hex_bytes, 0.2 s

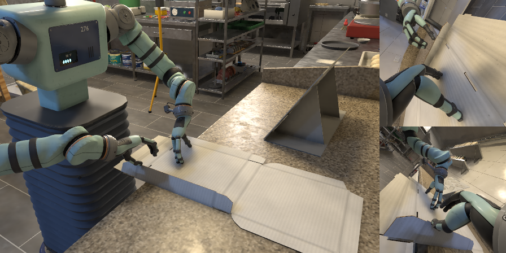R -132 459 706, 41 87 27, 73 -49 48, 33, tips 16 22 103, 18 67 105, 3 67 105. L -22 504 811, 27 96 -11, 32 2 95, 81, tips 13 11 103, 18 -89 104, 4 -90 105. Base. Camera 516, -1 45 89, 100 1 0

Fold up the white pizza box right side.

7C37E67578CD80780178C7E977080E80084B80080084C80180080080080080080017680B7F1803800800800800800800800800800
